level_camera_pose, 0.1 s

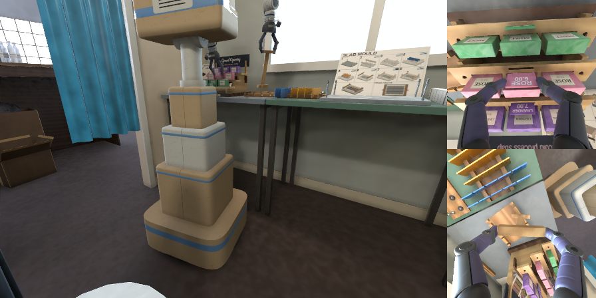R 268 -172 1312, 0 100 0, -89 0 -45, 73, tips 0 -46 146, 0 44 146. L -42 -61 1549, 20 95 24, -79 1 61, 50, tips 0 33 146, 0 -33 146. Base. Camera 897, 0 32 95, 100 1 0
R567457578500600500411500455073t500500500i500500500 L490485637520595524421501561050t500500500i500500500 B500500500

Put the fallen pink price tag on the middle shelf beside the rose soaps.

R567457578500600500411500455058t500525496i500464492 L490488637520595524421501562035t500488498i500518496
